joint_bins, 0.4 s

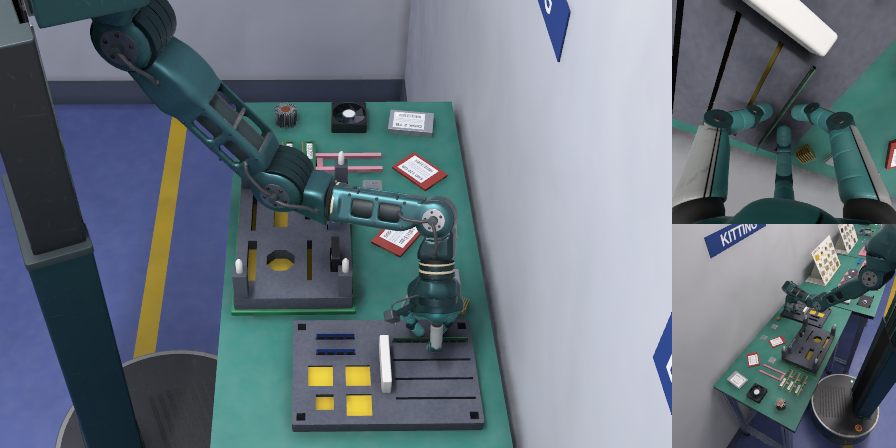R joints 39 37 57 -35 -82 -106, 447 -366 39, 3 5 -100, 36 93 5, 25, tips 0 -25 152, 17 10 152, -16 9 152. Torso joints 731. Base. Camera -128 -1233 1351, 29 64 -71, 92 -40 1

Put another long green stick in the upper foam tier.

122 118 198 133 90 77 77 128 124 128 137 133 128 120 133 128 128 128 128 128
